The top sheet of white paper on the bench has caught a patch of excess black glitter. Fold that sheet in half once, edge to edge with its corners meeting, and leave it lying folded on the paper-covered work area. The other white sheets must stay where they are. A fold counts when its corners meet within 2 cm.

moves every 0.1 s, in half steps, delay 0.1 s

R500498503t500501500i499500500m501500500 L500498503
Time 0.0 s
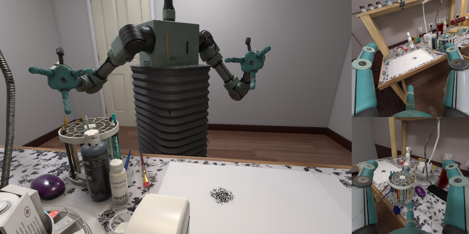C518 R417522389553507415422543455142t500418647i571541647m429541647e384538506 L568514430456507411412475541142t500582647i571459647m429459647e594558533

R508500503500498500500t500509500i492496500m508496500
R519504504500492500500t500512500i490494500m510494500
R540510507503484500500t500511500i491494500m509494500
R560516507506476499500t500508499i491495499m509495499
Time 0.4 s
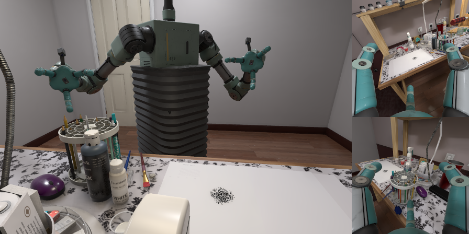C518 R419523389555507417423543453128t500428647i562536647m438536647e384538506 L568514430456507411413475541142t500582647i571459647m429459647e594558533

R580522509506468499500t500506500i491495500m509495500
R593526509506464499500t500505500i491495500m509495500
R600528509506460502500t500506500i490494500m510494500
R602526506505460504500t500507500i490494500m510494500e485508432
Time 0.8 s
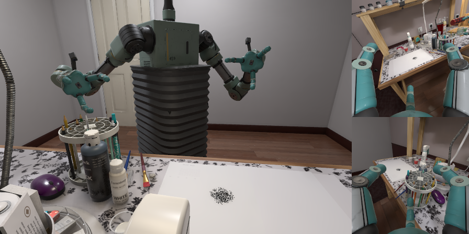C518 R438529391573510433436545438104t500437647i551529647m449529647e382540497 L568514430456507411413475541142t500582647i571459647m429459647e594558533

R602522503502460507500t500508500i490494500m510494500e484506421
R602518500500460510500t500508500i490494500m510494500e483500408
R600512496499462514500t500508500i490494500m510494500e480490396
R597506489497464518500t500508500i490494500m510494500e480484381
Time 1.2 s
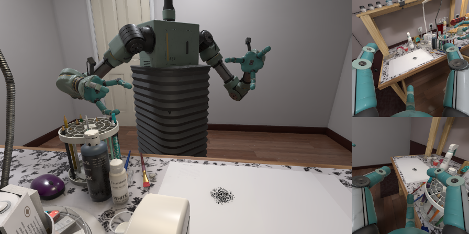C518 R455533391586515451450543425082t500445647i540523647m460523647e379541486 L568514430456507411413475541142t500582647i571459647m429459647e594558533

R596500481493466520500t500508500i489494500m511494500
R595494475491468523500t500511500i490495500m510495500
R595484468488470526500t500512500i495497500m505497500
R597478462489472529500t500512500i497498500m503498500
